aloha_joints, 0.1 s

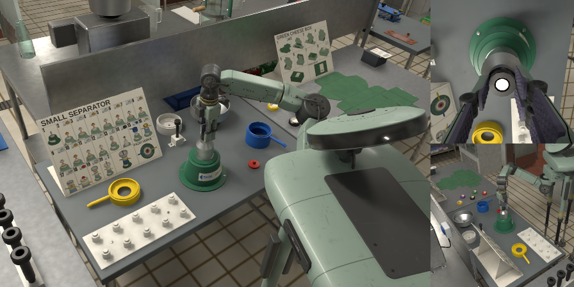R joints 30 116 -78 95 -63 99 141, 670 195 214, 0 0 -100, -95 -33 0, 33. Torso joints 605. Base. Camera -404 522 1130, 72 -25 -65, -26 -96 8
[0.516, 2.031, -1.359, 1.658, -1.092, 1.720, 2.467, 0.27, 0.605, 0.000, 0.000, 0.000]

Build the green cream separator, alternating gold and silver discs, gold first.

[0.519, 2.045, -1.370, 1.660, -1.079, 1.707, 2.551, 0.18, 0.605, 0.000, 0.000, 0.000]
